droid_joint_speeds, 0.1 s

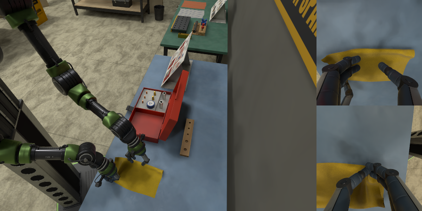R joints 8 -34 106 -27 -38 -139, 276 -279 20, 0 0 -100, -84 55 0, 0, tips 0 -5 146, 12 0 146, -12 7 147. L joints -54 21 59 -6 -39 -163, 419 -248 62, -5 -8 -100, 75 -67 2, 40, tips 0 29 145, 12 -28 147, -12 -28 147. Torso joints 835. Base. Camera 393 -686 947, 20 65 -74, 95 -30 0

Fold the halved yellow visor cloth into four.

[-0.32, 0.00, 0.05, -0.30, -0.30, 0.61, 1.00, 0.000, 0.000, 0.000, 0.000, 0.000, 0.000, 0.000, 0.000, 0.000, 0.00, 0.00, 0.00, 0.00, 0.00, 0.00, 0.68, 0.000, 0.000, 0.000, 0.000, 0.000, 0.000, 0.000, 0.000, 0.000, 0.001, 0.000, 0.000, 0.00]
